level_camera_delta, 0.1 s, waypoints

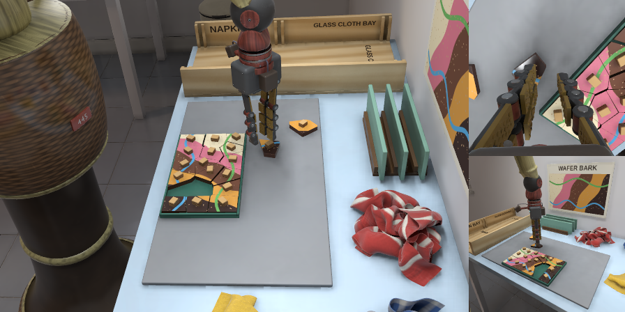R -4 693 913, 0 100 -1, -80 -1 -60, 26. Camera 768, -6 64 77, 100 9 0

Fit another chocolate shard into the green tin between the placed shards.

R514504515501504499500
